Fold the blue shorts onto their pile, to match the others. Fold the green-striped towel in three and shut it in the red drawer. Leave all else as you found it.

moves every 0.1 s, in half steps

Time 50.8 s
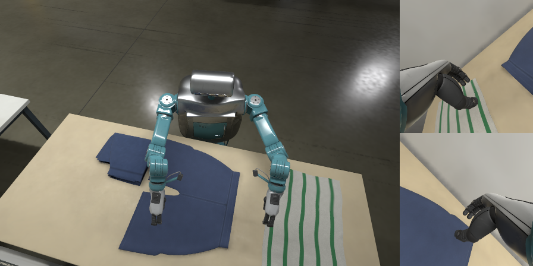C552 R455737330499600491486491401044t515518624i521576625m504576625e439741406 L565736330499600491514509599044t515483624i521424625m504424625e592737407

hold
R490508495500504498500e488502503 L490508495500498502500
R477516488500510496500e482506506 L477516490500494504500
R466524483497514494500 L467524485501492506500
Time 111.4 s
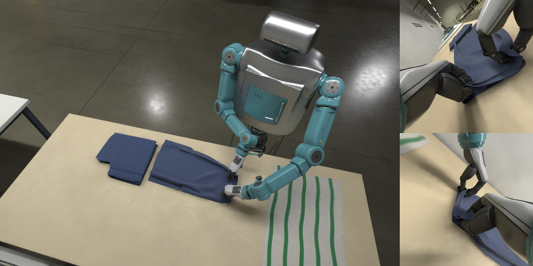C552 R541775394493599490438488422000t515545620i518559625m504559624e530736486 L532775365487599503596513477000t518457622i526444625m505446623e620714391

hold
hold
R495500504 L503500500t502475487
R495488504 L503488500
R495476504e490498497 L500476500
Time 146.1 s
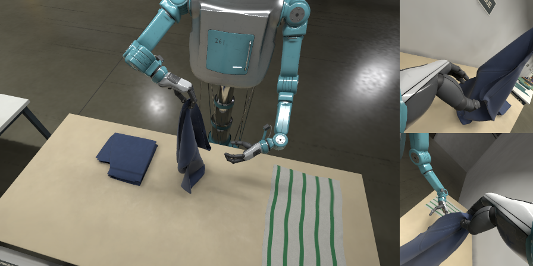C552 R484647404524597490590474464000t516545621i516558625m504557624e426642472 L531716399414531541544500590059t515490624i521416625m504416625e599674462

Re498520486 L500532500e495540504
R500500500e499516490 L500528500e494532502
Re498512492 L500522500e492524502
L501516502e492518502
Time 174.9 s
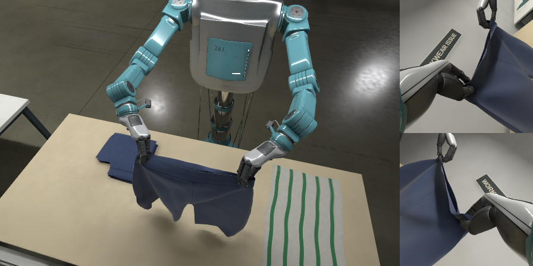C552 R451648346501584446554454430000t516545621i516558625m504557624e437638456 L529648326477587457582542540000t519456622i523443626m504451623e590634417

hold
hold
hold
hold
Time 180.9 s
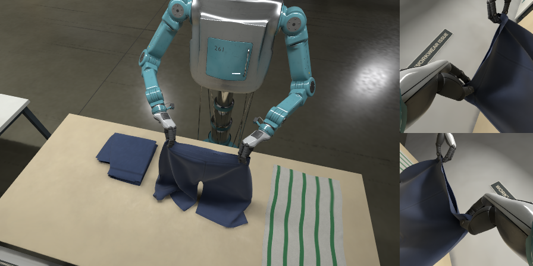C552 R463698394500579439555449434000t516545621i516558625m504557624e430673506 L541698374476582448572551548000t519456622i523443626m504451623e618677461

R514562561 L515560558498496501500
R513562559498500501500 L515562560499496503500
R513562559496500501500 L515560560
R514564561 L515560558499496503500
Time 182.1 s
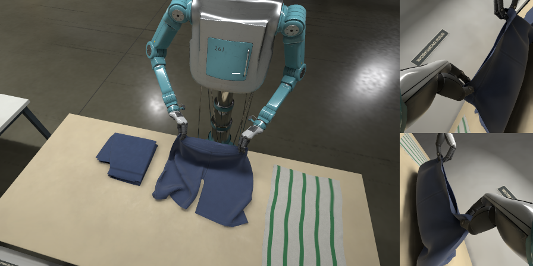C552 R472734429499576435555447436000t516545621i516558625m504557624e435674532 L549735409476579444565556551000t519456622i523443626m504451623e619681499

R508534531 L508532531
L504512511
R500502500500500500500
hold
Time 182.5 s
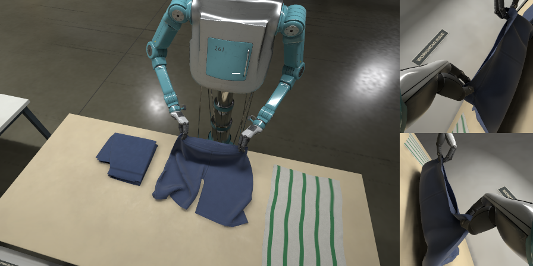C552 R473739433499576435556446437000t516545621i516558625m504557624e435675533 L550739413477579443565556551000t519456622i523443626m504451623e618681502

hold
hold
hold
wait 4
R504520520 L506522519501498502500
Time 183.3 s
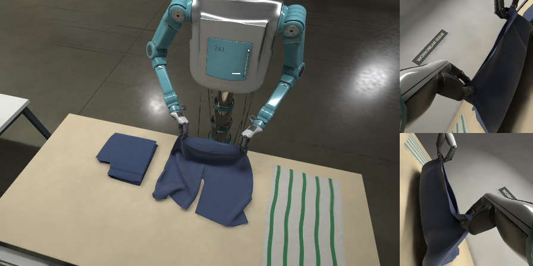C552 R473739433499576435556446437000t516545621i516558625m504557624e435675533 L550739413477579443565556551000t519456622i523443626m504451623e618681501

R509542539498500501500e503502503 L511544539499498503500
R510552551 L512552551499498503500
R509550547496500501500 L512550549499496503500
R510548545 L510548545499496503500
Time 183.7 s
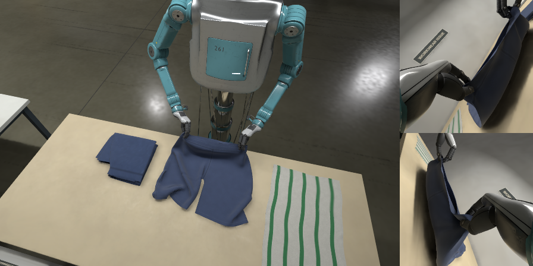C552 R475750443499574433556445438000t516545621i516558625m504557624e437676534 L553750423476578442562558553000t519456622i523443626m504451623e616681505

R510548543 L511546541498496501500
R509544541498502501500 L511544541498496501500
R509542539 L511542541499496503500
R509540539 L510540537499496503500
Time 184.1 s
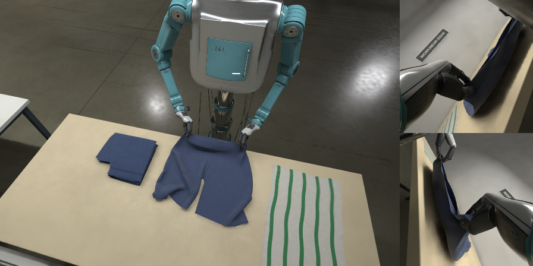C552 R477759451498573432556444438000t516545621i516558625m504557624e442678534 L555759432476577440560560553000t519456622i523443626m504451623e613682507

R507536535498500501500 L509538533i496525489
R508534531 L508534531498496501500
R507532529498500501500 L507532529499496503500
R507530527 L507530529499496503500t501474487m501506497
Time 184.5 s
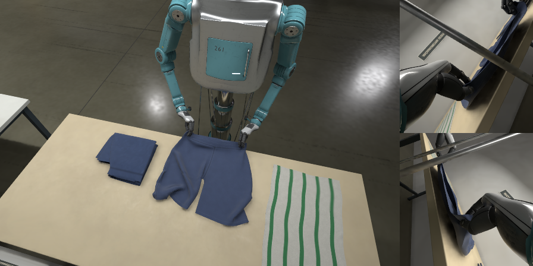C552 R479766458498572431556444439000t516545621i516558625m504557624e447681533 L557766438477576439557561554000t519456622i523443627m504451623e608683506

R504526526499500503500 L506526525
R502516514 L505516515500498500500
R502506506 Lm501507496
Li496526488
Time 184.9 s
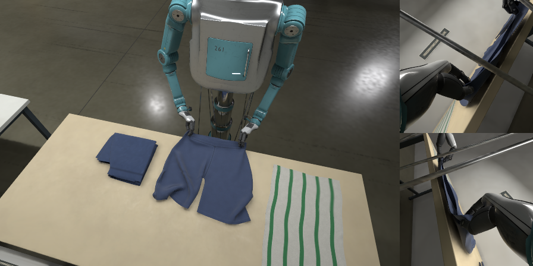C552 R480769460498572430557444440000t516545621i516558625m504557624e450682531 L557769441477575438556562555000t519456623i523443627m504451624e605684505

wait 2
Lt501473486
R499502503 L501502502
R499508509 L505508509
R499514517 L509514516
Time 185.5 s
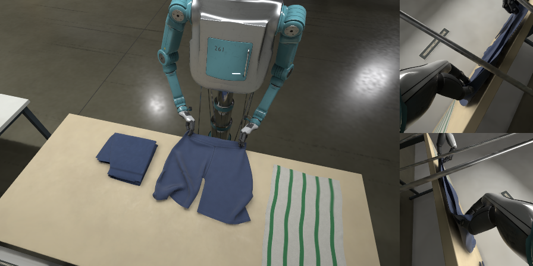C552 R480769461497572431557444440000t516545621i516558625m504557624e451682531 L557770442477575438557562555000t518456623i522442627m504451623e605684505

R499516521 L512516517
R498514520t503521490 L511514515t501475486i497525488m501506496
R497508511500500500500t501510495i503486494m500497498 L507508508t499486493i498516493m500499499
Rt499492501i503500499m500506500 L505504503t497506500i499499498m500488501
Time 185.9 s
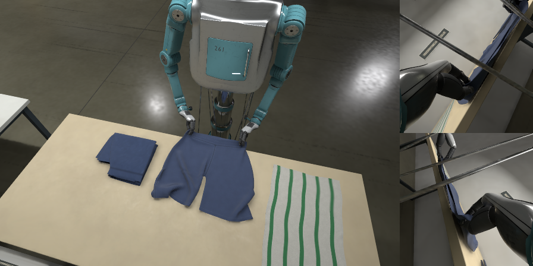C552 R480772465498572430557443440000t517545621i517558625m504557624e453683530 L559772445477575438557562555000t519456623i523442627m504450623e603685504

Rt498480503i503510500m500510500 Lt496519502i498490499m500484502
Rt498479503i503512501m500512501 Lt496521502i499489499m500484502
Rt499484502m500507501 Lt498516501i499490500m500489501
Rt500494501i501504501 Lt500506500i500496500m500495500
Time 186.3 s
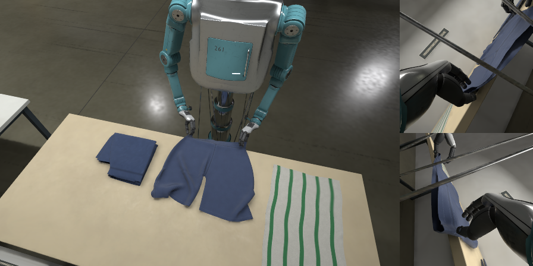C552 R479772465498572431557444440030t515525624i521569625m504569625e453683530 L560772445477575438557562555028t515475624i521431625m504432625e603685504

Rt500499500i501500500
Rt500501500i500499500 Lt500499500i500501500
hold
R497500503t500501500 L504500501
R482498514 L522498503
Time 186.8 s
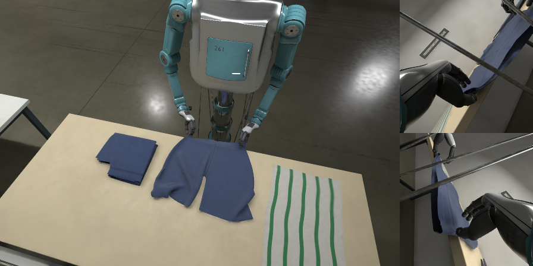C552 R479772465498572431557444440030t515524624i521569626m504569625e453683530 L560772445477575438556562555030t515476624i521431625m504430625e604685504

R464496524 L544496505
R448492527 L559492500
R438488524 L565488493
R435476515 L565476485
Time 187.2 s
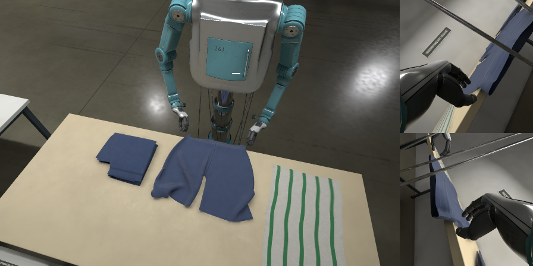C552 R469771470498572431557444440030t515524624i521569626m504569625e447681533 L571771445477576439557562555030t515476624i521431625m504430625e611683505

R441462505 L555462476
R448446490 L541446465
R453436471 L527434453
R461430452e435454508 L512430441
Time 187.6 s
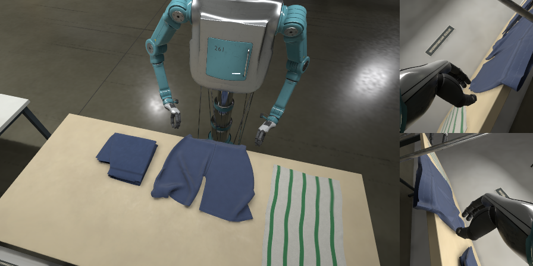C552 R457758467498572431557444440030t515524624i521569626m504569625e434672539 L580758436477576439557561555030t515476624i521431625m504430625e624677509

R469430437e444460497 L499430431
R475434422e456470487 L487434420
R479444423e467480481 L482444420
R488466449 L488466449
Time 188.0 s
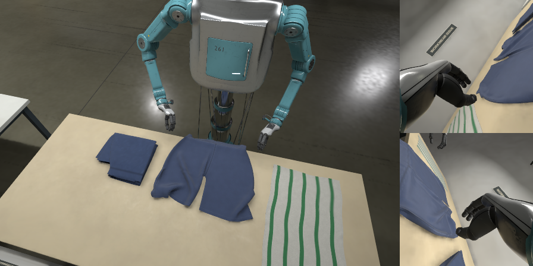C552 R452747453498572431557444440030t515524624i521569626m504569625e424665537 L578747422477576439557561555030t515476624i521431625m504430625e630674506

L496488482
hold
hold
hold
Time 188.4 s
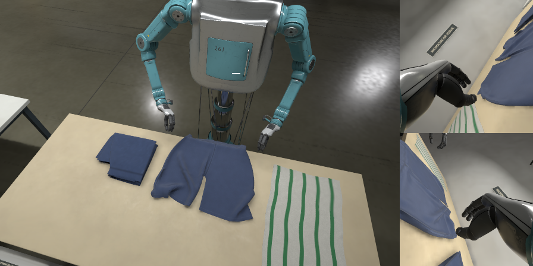C552 R452745451498572431557444440030t515524624i521569626m504569625e424665536 L578745420477575438557562555030t515476624i521431625m504430625e630674505

hold
hold
R502500499 L499500498
hold
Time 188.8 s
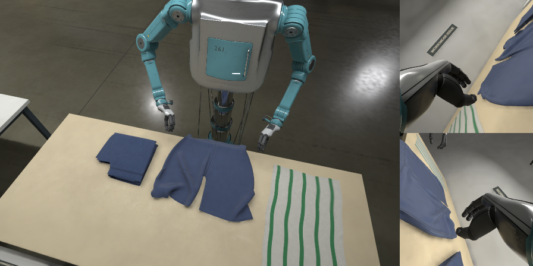C552 R452745451498572431557444440030t515524624i521569626m504569625e424665536 L578745420477575438557562555030t515476624i521431625m504430625e630674505

L500502500
R499500498
Ri500501500 L500500500t500501500i500499500
R498492494502500499500t500494500i500506500m500506500 L498492494502502499500t500506500i500493500m500494500
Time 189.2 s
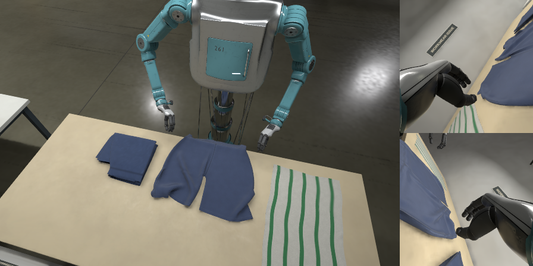C552 R452745451498572431557444440031t515524624i521570626m504569625e424665536 L577745420477576439557562555031t515476624i521430625m504430625e630674505

R495480485508498499500t500491500i500509500m500509500 L497480484507506496500t500507500m500493500
R494470475513498500500 L496472474510510492500
R492466469513498500500 L494468468510512492500
R491462465513498500500 L491464467510512492500
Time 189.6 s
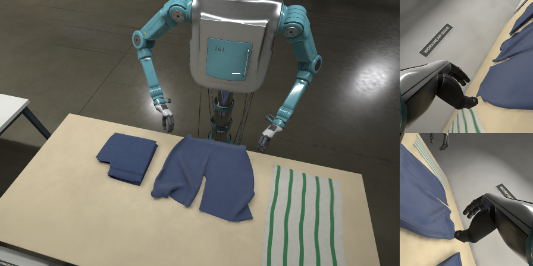C552 R451739446499578437557449436047t515516624i521578626m504578625e420661536 L576739414477581445563555554043t515482624i521424625m504424625e635672501

R489458461513498500500 L491460465510512492500
R491454459515496499500 L489458461510510492500
R490452457515496499500 L490456457510510492500
R489450453513498500500 L489454453510512492500
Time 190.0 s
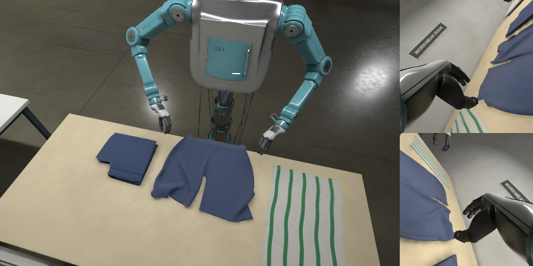C552 R449731438500583444559455433048t515515624i521578626m504578625e414655532 L574732407478585452570548553044t515483624i521424625m504423625e642667491

R490450449513498500500 L488454449510512492500
R488450445513498500500 L485452448510512492500
R487450441513498500500 L485450446510512492500
R489450440512496498500 L486452446510510492500
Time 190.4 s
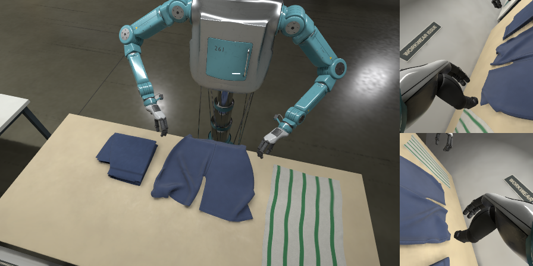C552 R446719426501588453560462429048t515515624i521578626m504578625e408650523 L571721395480590462577539550044t515483624i521424625m504423625e647659472

R486452439512496498500 L486454444511510494500
R485454440513498500500 L484454444511510494500e501442411
R486454437513498500500e485448429 L485454442508510493500e492442416
R486454437513498500500e493456433 L485454442508512493500e485442421
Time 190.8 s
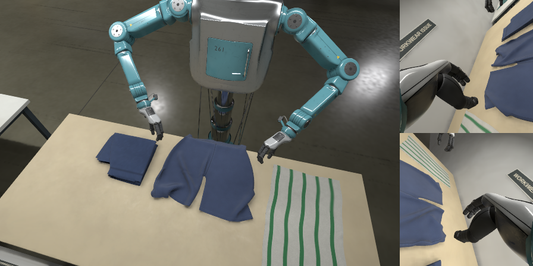C552 R443710413501592462561469427048t515515624i521578626m504578625e403638508 L568712384482593469583531547044t515483624i521424625m504423625e647647454

R487454433513498500500e499468439 L485454440510512492500e478446425
R488454430515498499500e507484445 L484456438510510492500
R488458432515498499500e512496448 L480456439510510492500
R487462435512498498500e516498446 L481458441510512492500
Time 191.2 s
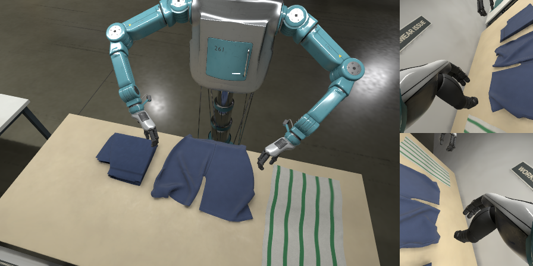C552 R440701400502596471562476426048t515515624i521578626m504578625e404634495 L565703371485596478588523542044t515483624i521424625m504423625e642639440

R487466435513498500500 L481462441511512494500
R489466434513498500500 L481464441511510494500
R490470436513498500500 L482468445510510492500
R489474440513498500500 L485470446510510492500
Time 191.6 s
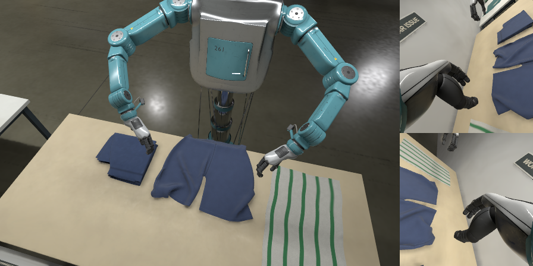C552 R438695386503598480564483425048t515515624i521578626m504578625e410634483 L561696360489598487592516536044t515483624i521424625m504423625e631638431

R490478444513498500500 L485474448510512492500
R491478446513498500500 L484476452510512491500
R491480448513498500500 L486478456510510491500
R491484454513498502500 L488480458508510493500
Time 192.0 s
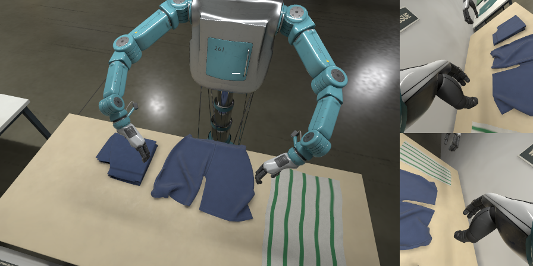C552 R436690376504599490565490425048t515515624i521578626m504578625e419633468 L558691350493600495595508529044t515483624i521424625m504423625e616635422

R491488459513498502500 L489484461508510493500
R494490470511500501500 L491488473508508493500
R499494485
R497498497501500502500
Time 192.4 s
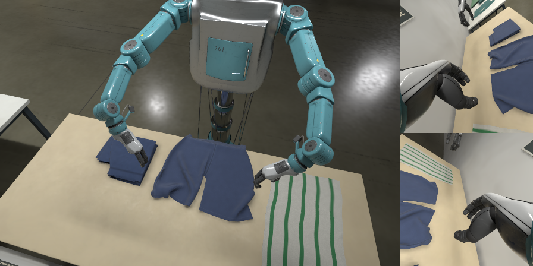C552 R435689371504600496566495425048t515515624i521578626m504578625e430630457 L557689346496600500597504524044t515483624i521424625m504423625e600631416

hold
hold
L499502498
hold
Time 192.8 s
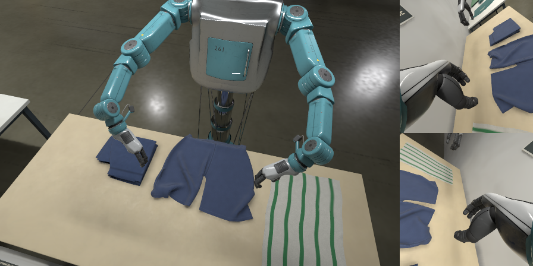C552 R435689371503600496566495425048t515515624i521578626m504578625e430630457 L557689346497600499597504525044t515483624i521424625m504423625e600631416

R498502501
hold
hold
hold
R499502498
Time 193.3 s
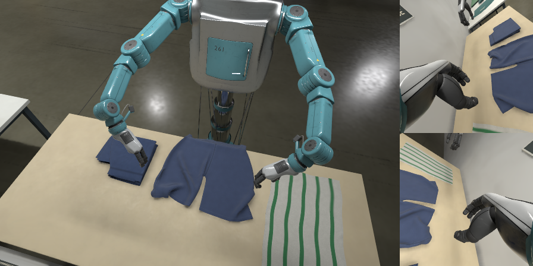C552 R435689371503600496566495425048t515515624i521578626m504578625e430630457 L557689346497600499597504525044t515483624i521424625m504423625e600631416

R500506500e502508499 L500508500e498508501
R500514500e500522500 L500516500e498522501
R500526500e500536500 L500526500e498534501
R500534500e500544500 L500532500e500542500
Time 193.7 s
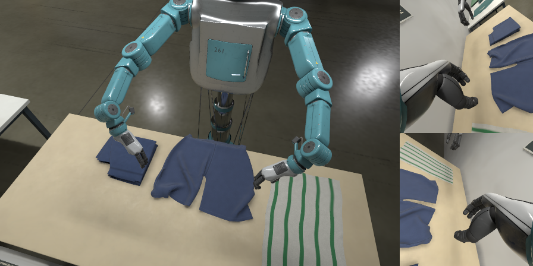C552 R435691371503600496566495425048t515515624i521578626m504578625e430634457 L557691346497600499597504525044t515483624i521424625m504423625e600635417

R500540500e502548499 L500540500e498546501
R500548500e506550498 L500548500e494548500
R500546500e504546499 L500544500e496546499
R500540500e500544500 L500538500e499544498
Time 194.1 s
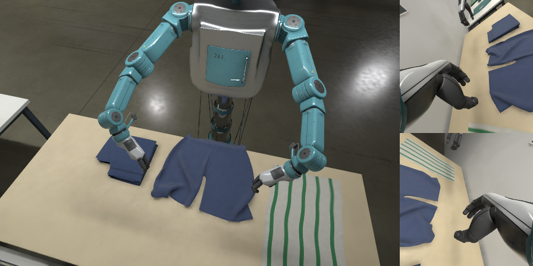C552 R435700371503600496566495425048t515515624i521578626m504578625e431644457 L557700346496600499597504525044t515483624i521424625m504423625e599645417

R500532500e496540501 L500534500e502540499
R500532500e498540501 L500534500e502538499
R500530500e496538499 L499530498e504538499
R502536499e496542499 L500536500e504542499
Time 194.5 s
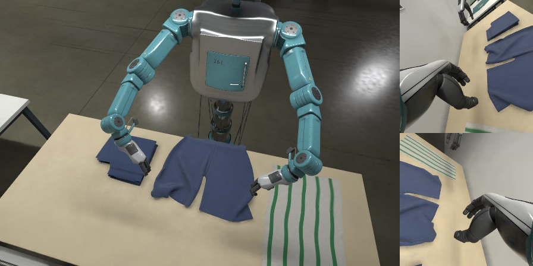C552 R435707371503600496566495425048t515515624i521578626m504578625e431653457 L557708346497600499597503525044t515483624i521424625m504423625e599653417

R500538500e496542499 L500538500e504544499
R500536500e496542499 L500536500e504542499
R500534500e496542499 L500534500e504542499
R500534500502500499500e496542499 L500534500e506542498
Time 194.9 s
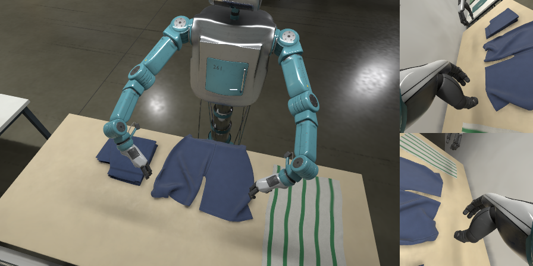C552 R435716371503600496566495425048t515515624i521578626m504578625e430661458 L557716346496600499597504525044t515483624i521424625m504423625e600662417

R500540500e496546499 L500540500e506546498
R500542500e494550502 L500540500e506548498
R500542500e492550502 L500540500e504548499
R500538500e492548502 L500538500e504548499
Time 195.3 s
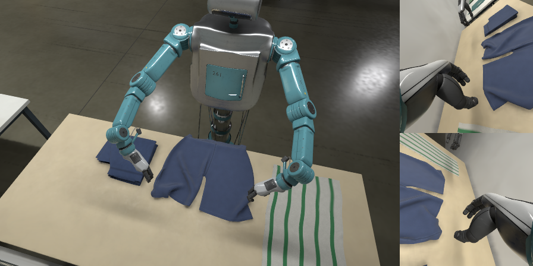C552 R435725371503600497566495425048t515515624i521578626m504578625e429671458 L557724346497600499597503525044t515483624i521424625m504423625e602672416

R500538500e492548502 L500540500e504548499
R499540498e494548502 L500540500e506548498
R499544498e494550502 L500544500e504550499
R500542500e492552502 L500542500e503550497
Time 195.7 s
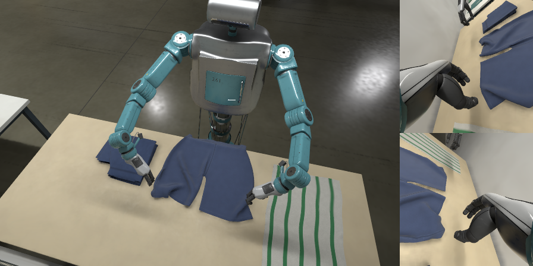C552 R435733371503600497566495425048t515515624i521578626m504578625e428682458 L557733346497600499597503525044t515483624i521424625m504423625e603683416

R500542500e492552502 L500542500502500499500e503550497
R500544500e492554502 L500542500e506552498
R500544500e492556502 L500544500e508554498
R500544500e492556502 L500546500e508556499
